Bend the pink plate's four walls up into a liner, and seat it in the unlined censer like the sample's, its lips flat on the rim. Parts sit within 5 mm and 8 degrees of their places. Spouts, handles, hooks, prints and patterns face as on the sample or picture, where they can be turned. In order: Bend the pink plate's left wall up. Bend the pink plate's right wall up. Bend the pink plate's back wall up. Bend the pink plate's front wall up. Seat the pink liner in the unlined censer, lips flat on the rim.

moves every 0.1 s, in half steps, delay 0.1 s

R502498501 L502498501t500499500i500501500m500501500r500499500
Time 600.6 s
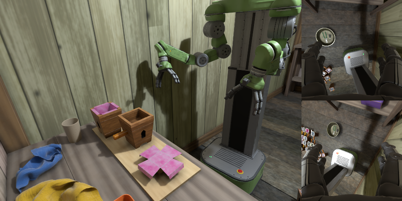C524 R520595543509590458417530546126t518426647i518574647m482574647r482426647e584567583 L601595448471596505446480582126t518574647i518426647m482426647r482574647e662567500

L502500501503488500500t500494500i500506500m500506500r500494500
L503502502506472499500t500488500i500512500m500512500r500488500
L503504505510448497500t500489500i500511500m500511500r500489500
L504504508515428497500t500491500i500511500m500511500r500489500
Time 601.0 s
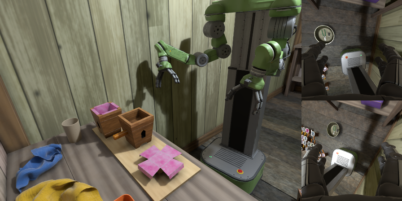C524 R520595543510590458417530546126t518426647i518574647m482574647r482426647e584567583 L601595448471596504436478573114t518565647i518435647m482435647r482565647e663568500

L503506510517416498500t500494500i500510500m500510500r500490500
L504506508518412499500t500495500i500504500m500504500r500496500
L504506508517410501500t500495500i500504500m500504500r500496500
L504506508519410502500t500502500i500506500m500506500r500494500
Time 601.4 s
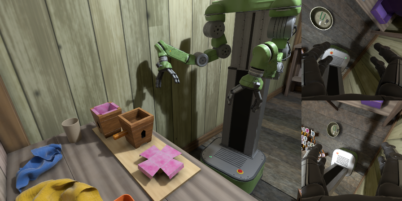C524 R520595543510590458417530546126t518426647i518574647m482574647r482426647e584567583 L601596450472596498406473521096t518556647i518445647m482445647r482555647e663573502

L505508509519410502500t500492501i500521500m500521500r500479500e504518511
L504508508518410504500t500498500i500500499m500500499r500500499
L504508508516410505500t500493500i500505500m500505500r500495500
L504506508518412506500t500502499i500490500m500490500r500510500e505516509
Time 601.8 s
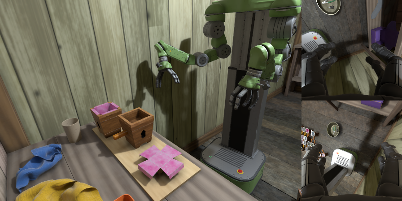C524 R520595543510590458417530546126t518426647i518574647m482574647r482426647e584567583 L601598451473596492414472457081t518552647i518454647m482454647r482546647e664577504

L504506508518410509500e507512511
L504506508517410511500
L505508509517410511500
L504506508517412511500e505514509
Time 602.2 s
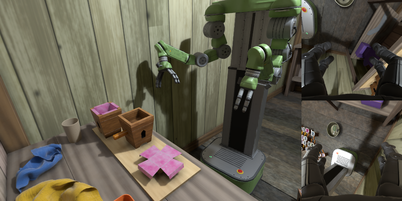C524 R520595543510590458417530546126t518426647i518574647m482574647r482426647e584567583 L602600453473595486460476412090t518553647i518448647m482448647r482552647e665581506

L504508508517412514500
L504506508516412515500
L504506508516412515500
L504506508515412517500
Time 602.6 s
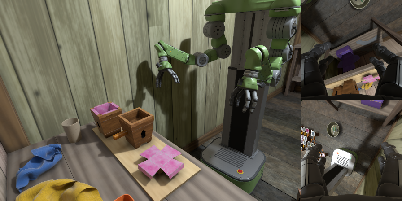C524 R520595543510590458417530546126t518426647i518574647m482574647r482426647e584567583 L603601454474595481522486403090t518553647i518447647m482447647r482553647e666585508

L504508508513422515500
L503506505510440513500
L502502504508462509500
hold
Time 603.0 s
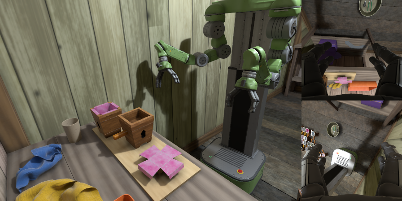C524 R520595543510590458417530546126t518426647i518574647m482574647r482426647e584567583 L603603455475594476567499426090t518553647i518447647m482447647r482553647e666590509

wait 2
L502500501500500500500
L502498501
R503490500e500490500 L502490501e500490500
R503474500e500476500 L503476500e500476500
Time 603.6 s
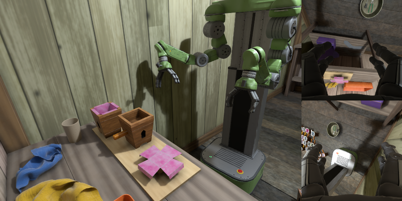C524 R520595543510590458417530546126t518426647i518574647m482574647r482426647e584567583 L603603455476594476570500428090t518553647i518447647m482447647r482553647e666590509

R502458501e500462500 L503460500e498462499
R503448502e498452499 L502448501e497454498
R502444501e500448500 L502444501e497450498
R502448501e500450500 L503448500e498450499
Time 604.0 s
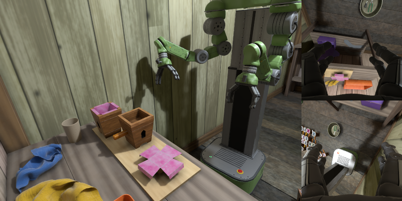C524 R520587543509590458417530546126t518426647i518574647m482574647r482426647e584559583 L603595455475594476570500428090t518553647i518447647m482447647r482553647e666583509

R502452501e500454500 L503452500e500454500
R503454500e500456500 L502454501e500456500
R503456500e500456500 L502454501e500456500
R503454500e500456500 L502454501e500456500
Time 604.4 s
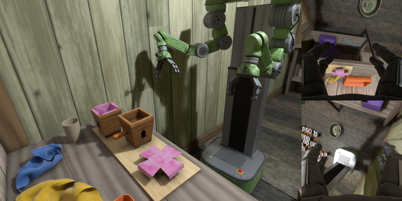C524 R520577543509590458417530546126t518426647i518574647m482574647r482426647e584549583 L603585455476594476570500428090t518553647i518447647m482447647r482553647e666573508

R502460501e500460500 L502460501e502458501
R502472501e500472500 L502474501e503468505
hold
hold
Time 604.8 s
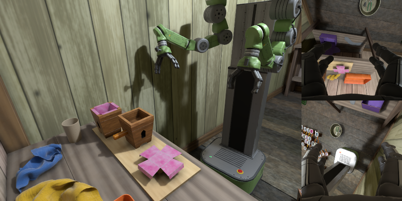C524 R520569543509590458417530546126t518426647i518574647m482574647r482426647e584541583 L603577455476594476570500428090t518553647i518447647m482447647r482553647e666564509

L503498500
hold
hold
hold
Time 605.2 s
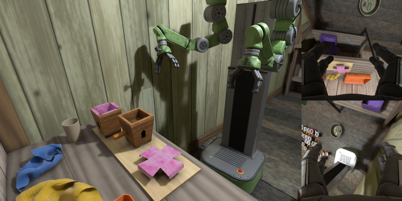C524 R519569543510590458417530546126t518426647i518574647m482574647r482426647e584541583 L603577455476594476570500428090t518553647i518447647m482447647r482553647e666564509

B504499500
B510498500
B518497500
B524496500
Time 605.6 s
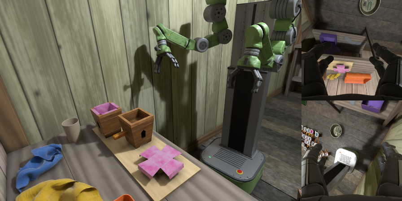C524 R518568542509590458417530546126t518426647i518574647m482574647r482426647e582541582 L602577454475594476570500428090t518553647i518447647m482447647r482553647e665564508

B531494500
B536493500
B542492500
B546491500
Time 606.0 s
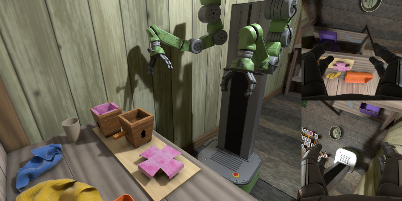C524 R506569534509590458417530546126t518426647i518574647m482574647r482426647e572541576 L590577447475594476570500428090t518553647i518447647m482447647r482553647e655564501

B551491500
B554490500
B557489499
B559489499
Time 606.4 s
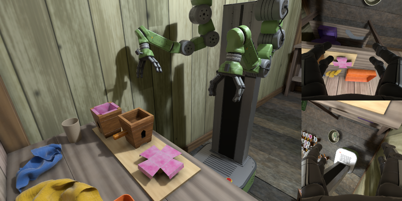C524 R488569523509590458417530546126t518426647i518574647m482574647r482426647e555541564 L571577435475594476570500428090t518553647i518447647m482447647r482553647e637564490

B561489500
B562489500
B562488500
B561489500
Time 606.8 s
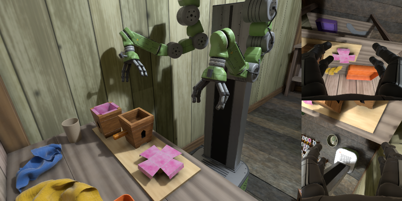C524 R466569509509590458417530546126t518426647i518574647m482574647r482426647e533541551 L549577421476594476570500428090t518553647i518447647m482447647r482553647e615564476

B560489500
B558489500
B555489500
B550491500
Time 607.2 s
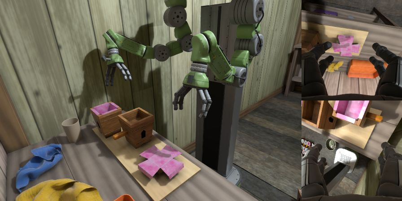C524 R445569495509590458417530546126t518426647i518574647m482574647r482426647e512541537 L528577407476594476570500428090t518553647i518447647m482447647r482553647e594564463

B546492500
B542492500
B537493500
B531494499
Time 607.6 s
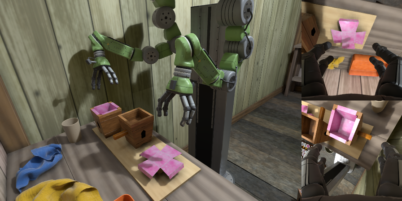C524 R429569485510590458417530546126t518426647i518574647m482574647r482426647e495541526 L512577397476594476570500428090t518553647i518447647m482447647r482553647e578564452

B524495499
B518496500
B511498501
hold
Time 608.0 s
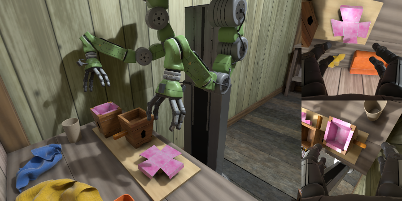C524 R420569480510590458417530546126t518426647i518574647m482574647r482426647e486541521 L503577392476594476570500428090t518553647i518447647m482447647r482553647e568564446

hold
hold
hold
hold
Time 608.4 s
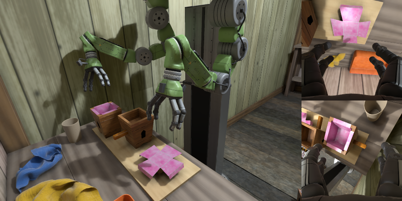C524 R421569480509590458417530546126t518426647i518574647m482574647r482426647e485541520 L504577392475594476570500428090t518553647i518447647m482447647r482553647e567564446

hold
hold
hold
hold
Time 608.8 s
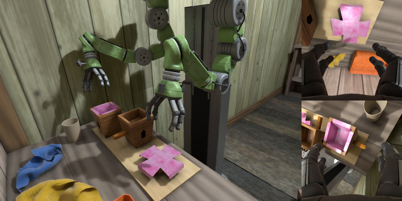C524 R420569480510590458417530546126t518426647i518574647m482574647r482426647e485541520 L503577392476594476570500428090t518553647i518447647m482447647r482553647e567564445

hold
hold
L496512502501500496500t500499500i500501500m500501500r500499500
L488526506505500491500
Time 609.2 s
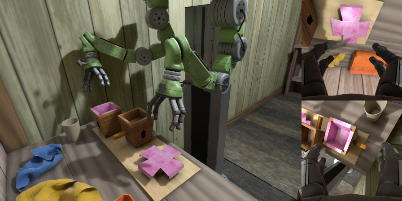C524 R420569480509590458417530546126t518426647i518574647m482574647r482426647e485541520 L504577392476594476570500428090t518553647i518447647m482447647r482553647e567564445

L477546510507500485500
L472560513507500478500
L468570515510502475500
L466572517510502475500
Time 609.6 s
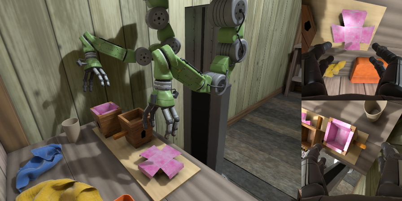C524 R420569480509590458417530546126t518426647i518574647m482574647r482426647e485541520 L499588394488598481569494428089t518552647i518448647m482448647r482552647e563564444

L468572515508502476500
L470568515507502478500
L476554512506500482500
L484536508506500489500
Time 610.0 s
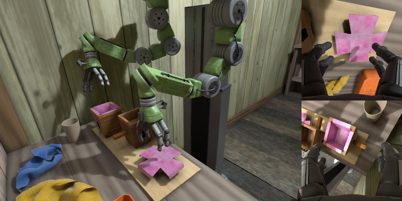C524 R420569480509590458417530546126t518426647i518574647m482574647r482426647e485541520 L492603397506599487567487427089t518552647i518448647m482448647r482552647e554564441

L495516503504500495500
hold
hold
hold
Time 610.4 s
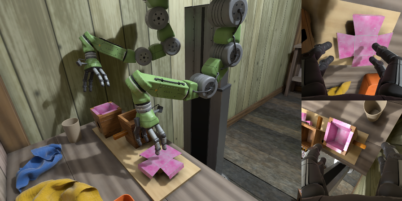C524 R420569480509590458417530546126t518426647i518574647m482574647r482426647e485541520 L491606398510599490566486426089t518552647i518448647m482448647r482552647e551564439

hold
hold
hold
hold
hold
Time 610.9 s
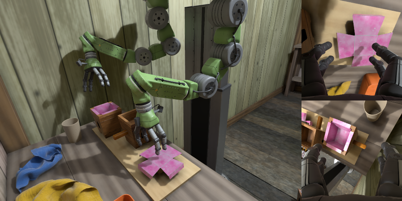C524 R420569480509590458417530546126t518426647i518574647m482574647r482426647e485541520 L491606398510599490566486426089t518552647i518448647m482448647r482552647e551564439

Lt500490500i500501500m500501500r500491500
hold
hold
Lt500498500
hold
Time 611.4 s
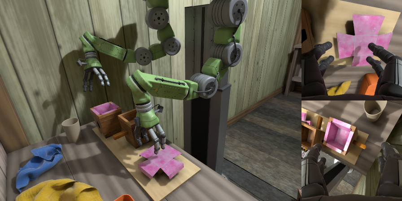C524 R420569480509590458417530546126t518426647i518574647m482574647r482426647e485541520 L491606398510599490566486426079t518543647i518448647m482448647r482544647e551564439

hold
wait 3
L502508501495500496500
L500520503489500491500
L499532504486500489500
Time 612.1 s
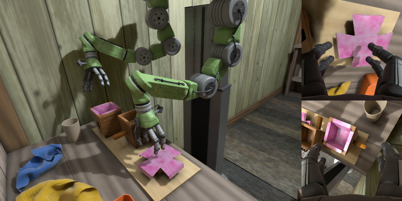C524 R420569480509590458417530546126t518426647i518574647m482574647r482426647e485541520 L491607398511599487566483427079t518543647i518448647m482448647r482544647e551564439

L498536503484500488500
L502534501485500486500
L503528500487500490500
L504524501494500495500
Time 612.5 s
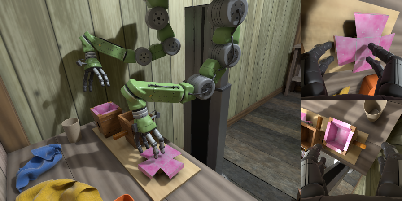C524 R420569480509590458417530546126t518426647i518574647m482574647r482426647e485541520 L490614398521595477564469429079t518543647i518448647m482448647r482544647e549565441

L506520502
L506516502
L508514503r500499500
Lt500499500
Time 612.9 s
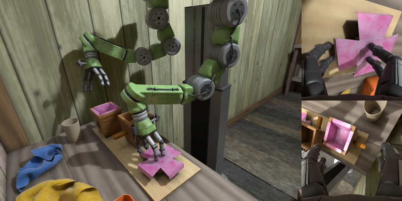C524 R420569480509590458417530546126t518426647i518574647m482574647r482426647e485541520 L490617398522594474563466430079t518543647i518448647m482448647r482545646e548566442

Lt500497500
Lt500495500
hold
Lt500498499i500506500m500506500
Lt500498500
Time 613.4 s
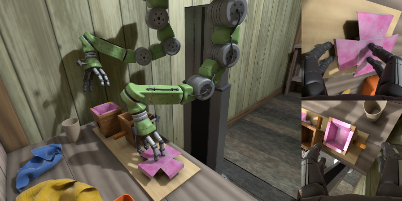C524 R420569480509590458417530546126t518426647i518574647m482574647r482426647e485541520 L491617398522594474563466430079t518543647i518448647m482448647r482545646e548567442

Lt500497500i500506500m500506500
Lt500496500i500506500m500506500r500498500
Lt500495500i500506500m500506500
Li500506500m500506500
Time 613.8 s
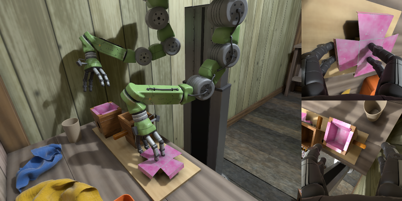C524 R420569480509590458417530546126t518426647i518574647m482574647r482426647e485541520 L491617398522594474563466430072t518543646i518455647m482455647r482546646e548567442

Lt500494501i500506500m500506500
hold
hold
Lt500500499i500505500m500505500
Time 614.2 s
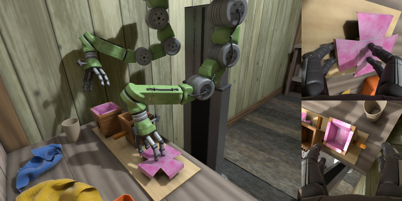C524 R420569480509590458417530546126t518426647i518574647m482574647r482426647e485541520 L491617398523594474563465430066t518543647i518461647m482461647r482545646e548566442

L507510501
Lt500499499
Lt500497500i500502499m500502499r500498500
Lt501496501i500501500m500501500r500498501
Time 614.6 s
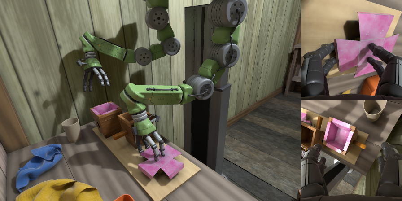C524 R420569480509590458417530546126t518426647i518574647m482574647r482426647e485541520 L490618398523594474563466430065t518544646i518464647m482464647r482547645e548567442

L508506499511500509500t501494502
L508504499519500515500t501493502
L511502499524500518500
L512502497526500523500t500495501
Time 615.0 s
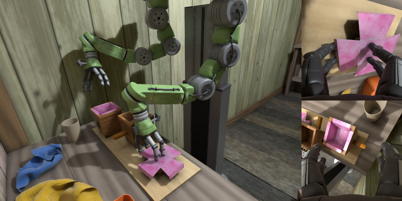C524 R420569480510590458417530546126t518426647i518574647m482574647r482426647e485541520 L490617399518596478564471429065t519544647i518463647m482463647r482547646e549567441

L514502495530498526500
L514502495532500527500
L514502495533500529500
L515504494535500530500
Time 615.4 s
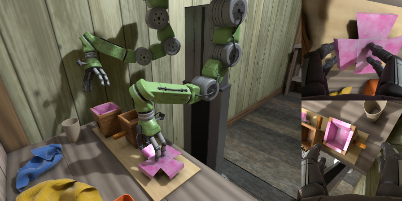C524 R420569480509590458417530546126t518426647i518574647m482574647r482426647e485541520 L491614398504600494567493426064t519543647i518463647m482463647r482545646e553567439

L515504494535500530500
L514506495533500529500
L514508495532500527500
L512508497530500526500m500502500r500501500
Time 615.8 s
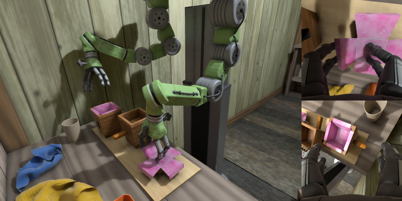C524 R420569480509590458417530546126t518426647i518574647m482574647r482426647e485541520 L492611397487598514566519427061t519541647i518464647m482464647r482543646e557568436

L511510499529500525500i500502500m500503500r500501500
L510510500524500521500
L508512503516500515500i500503500m500503500
Li500503500m500503500
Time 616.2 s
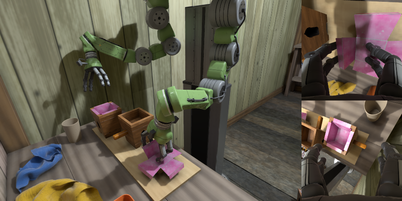C524 R421569480509590458417530546126t518426647i518574647m482574647r482426647e485541520 L493609395474592529561539431058t519538647i518465647m482466647r482541646e559568433

Lm500503500
hold
Li500502500m500503500
Li500503500
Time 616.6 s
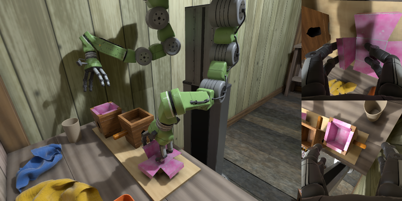C524 R420569480509590458417530546126t518426647i518574647m482574647r482426647e485541520 L493609396472591531560542432053t519535647i518467647m482468647r482540645e560568433

L503514505508500506500
L505514504509500507500
Li500503499m500502499
Lt500504501m500503500
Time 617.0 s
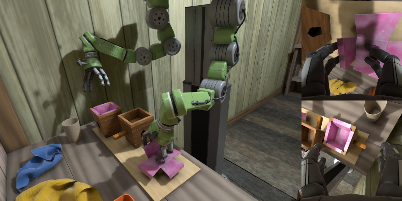C524 R421569480509590458417530546126t518426647i518574647m482574647r482426647e485541520 L493609395470590533560544433051t519535647i518469648m482469648r482540645e560568433

L502514507
hold
Lt500499500i500493500m500493500r500499500
Lt500499500i500492501m500492501r500499500
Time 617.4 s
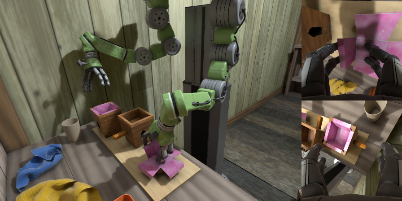C524 R420569480509590458417530546126t518426647i518574647m482574647r482426647e485541520 L493609395470589533559545433049t519535647i518470647m482471648r482540645e560569433

Lt500501500i500492501m500492501r500501500
Li500492501m500492501
Li500493500m500494500r500504501
Li500494499m500495499
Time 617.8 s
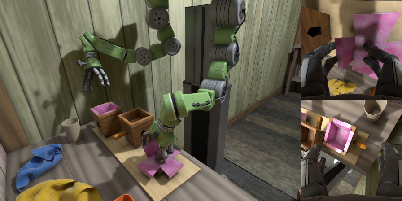C524 R420569480509590458417530546126t518426647i518574647m482574647r482426647e485541520 L493610395469589533559545433055t519532646i518461648m482462649r482537644e560569433

Lm500496499
hold
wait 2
L501504506
L499496504
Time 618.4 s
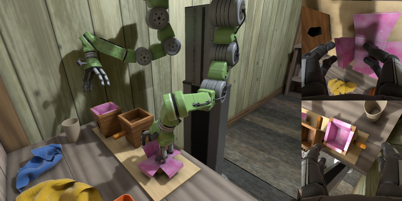C524 R420569480509590458417530546126t518426647i518574647m482574647r482426647e485541520 L493610395469589533559545433061t519532646i518455647m482456648r482537645e560569433

L499476504502500501500
L499458502498500499500
L511452489495500496500m500499499
L525462474495500493500
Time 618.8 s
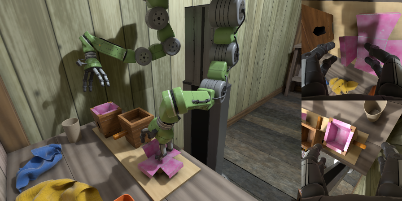C524 R420569480509590458417530546126t518426647i518574647m482574647r482426647e485541520 L493605396470589533560545433064t519535647i518455647m482456648r482541646e560568433

L543488458495498493500i500499500
L554512443494498495500m500499500
L559526437494500495500m500499500
L558528439494500495500
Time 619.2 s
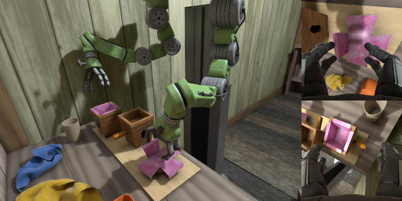C524 R420569480509590458417530546126t518426647i518574647m482574647r482426647e485541520 L500602388473592529562540432065t519535647i518455647m482455647r482541646e560565430

L546532455495500493500
L527536475
L507538495497500498500
L497538508
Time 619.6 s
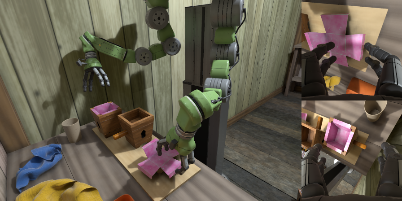C524 R420569480509590458417530546126t518426647i518574647m482574647r482426647e485541520 L509609378476593527563536431065t519535647i518454647m482455647r482541646e561565427

L490532513
L490526513
L497522510
L505520507
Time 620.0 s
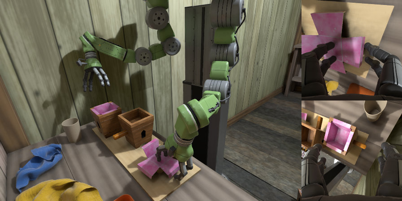C524 R420569480509590458417530546126t518426647i518574647m482574647r482426647e485541520 L508616379477594526563535431065t519535647i518454647m482454647r482541646e562568429

L506516502
L508518503
Li500503500m500503500
Li500505500
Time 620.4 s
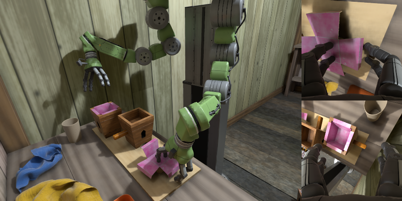C524 R421569480509590458417530546126t518426647i518574647m482574647r482426647e485541520 L508618379475593526563536431069t519535647i518451646m482451646r482541646e562568429

Lm500506500
hold
Lt500494500i500505501r500497501
Lt500496501m500504501r500498501
Lt500496501
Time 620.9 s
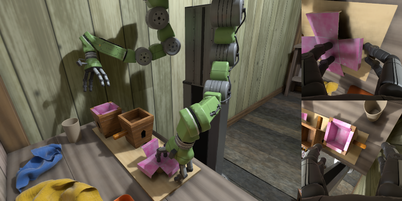C524 R420569480509590458417530546126t518426647i518574647m482574647r482426647e485541520 L508618379475593527563537431068t519534647i518450646m482450646r482540646e562568429

Lt500496501r500498501
Lt500495500
Lt500494500r500498501
Lt500494499i500504500m500504500r500497500
